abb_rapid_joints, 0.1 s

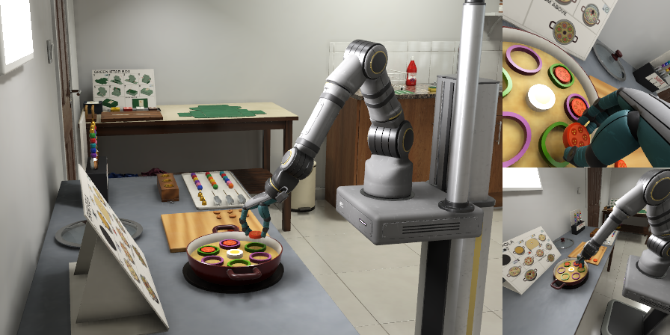R joints -38 26 -15 123 -65 29 120, 458 86 891, 0 -1 -100, 80 -59 1, 29, tips 13 17 105, 18 58 105, 3 58 105. Torso joints 583. Base. Camera 782 1509 1424, -21 -95 -24, -98 21 0
MoveAbsJ [-38.2,26.5,-14.8,122.6,-65.1,29.0,120.0], vmax, fine, tool0;
g_MoveTo 28.6;
Set_thumb [12.8,16.7,104.7];
Set_index [18.0,58.2,105.2];
Set_middle [3.1,57.6,105.3];
Set_torso [582.5];
Set_base [0.0,0.0,0.0];

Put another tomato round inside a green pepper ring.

MoveAbsJ [-39.1,30.4,-15.8,122.2,-69.5,25.7,124.7], vmax, fine, tool0;
g_MoveTo 13.7;
Set_thumb [13.9,28.8,102.7];
Set_index [17.6,50.6,103.3];
Set_middle [3.3,53.7,104.2];
Set_base [0.0,-0.1,0.0];
